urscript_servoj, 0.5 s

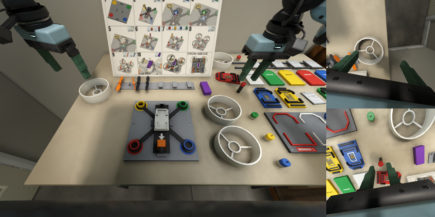R joints 136 48 -84 92 -82 103 -135, 558 -288 73, 0 1 -100, -1 100 1, 31. L joints 148 48 -98 92 106 -99 24, 550 291 101, 0 0 -100, 34 94 0, 110. Torso joints 274. Base. Head 0 52. Camera 229 0 317, 62 0 -79, 0 -100 0
servoj([2.3687, 0.8366, -1.4722, 1.6022, -1.4319, 1.7965, -2.3589]) # right
rq_move(184) # right
servoj([2.5913, 0.8412, -1.7070, 1.6018, 1.8485, -1.7263, 0.4219]) # left
rq_move(1) # left
set_torso([0.274])
set_base([0.000, 0.000, 0.0000])
set_head([0.0017, 0.9064])

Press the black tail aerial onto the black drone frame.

servoj([2.3379, 0.8512, -1.4746, 1.6264, -1.4489, 1.7624, -2.3534]) # right
